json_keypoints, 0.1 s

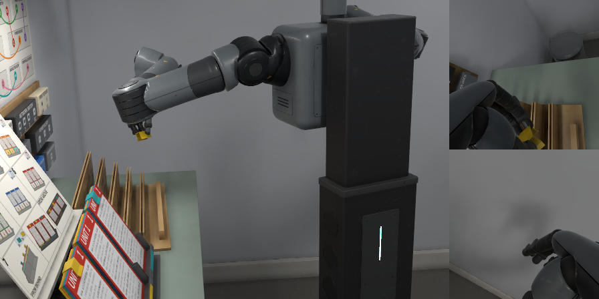R 723 -394 287, 0 0 -100, 91 -42 0, 96, tips 17 -13 122, 29 106 123, 6 107 125, -18 107 121. L 510 379 206, -32 -3 -95, -87 -38 31, 13, tips 17 -31 123, 25 -61 124, 6 -60 124, -14 -42 56. Base. Camera -1322 867 689, 89 -36 -28, -39 -92 -4
{"right": {"points": [723.1, -394.1, 407.1, 670.1, -369.8, 287.3, 775.4, -418.4, 286.9], "thumb": [16.9, -12.7, 121.9], "index": [29.1, 106.0, 123.5], "middle": [5.6, 107.0, 124.6], "ring": [-18.0, 106.8, 121.1]}, "left": {"points": [548.0, 382.3, 320.1, 495.4, 372.3, 211.5, 524.1, 384.9, 201.5], "thumb": [16.6, -31.4, 122.8], "index": [24.8, -61.2, 123.7], "middle": [5.6, -60.4, 124.1], "ring": [-13.5, -42.2, 56.3]}, "base": [0.0, 0.0, 0.000]}

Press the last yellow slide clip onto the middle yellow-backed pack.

{"right": {"points": [723.3, -394.1, 406.9, 670.3, -369.9, 287.1, 775.6, -418.5, 286.8]}, "left": {"points": [545.8, 382.5, 321.6, 497.2, 374.6, 211.7, 514.7, 381.7, 205.2], "thumb": [20.8, -63.6, 108.1], "index": [23.8, -45.6, 117.6], "middle": [5.6, -45.0, 116.4], "ring": [-13.3, -41.9, 57.0]}}
